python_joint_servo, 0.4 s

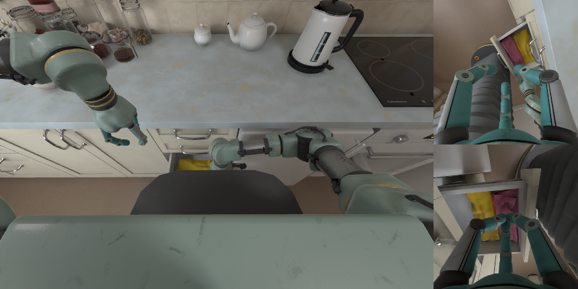R joints 53 16 -100 100 79 -94 -26, 350 -19 659, -1 0 -100, -82 57 0, 0, tips 0 -7 147, 6 4 148, -6 4 147. L joints 118 55 -119 136 -110 89 51, 353 247 978, 0 0 -100, 100 1 0, 34, tips 0 25 146, 22 -13 146, -21 -13 147. Torso joints 367. Base. Head 0 60. Camera 100 1 1384, 49 0 -87, 0 -100 0
right.servo_j([0.928, 0.279, -1.741, 1.742, 1.382, -1.647, -0.449])
right.gripper.move(0.000)
right.move_thumb(0.000, -0.007, 0.147)
right.move_index(0.006, 0.004, 0.148)
right.move_middle(-0.006, 0.004, 0.147)
left.servo_j([2.060, 0.955, -2.079, 2.381, -1.913, 1.559, 0.888])
left.gripper.move(0.034)
left.move_thumb(0.000, 0.025, 0.146)
left.move_index(0.022, -0.013, 0.146)
left.move_middle(-0.021, -0.013, 0.147)
torso.move(0.367)
base.move(0.000, 0.000, 0.000)
head.move(-0.002, 1.046)

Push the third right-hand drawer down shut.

right.servo_j([0.928, 0.279, -1.742, 1.741, 1.382, -1.646, -0.451])
right.move_thumb(0.000, -0.003, 0.145)
right.move_index(0.000, 0.000, 0.144)
right.move_middle(0.000, 0.000, 0.144)
left.servo_j([2.060, 0.955, -2.079, 2.380, -1.913, 1.559, 0.887])
left.move_index(0.022, -0.013, 0.147)
base.move(-0.080, 0.000, 0.000)
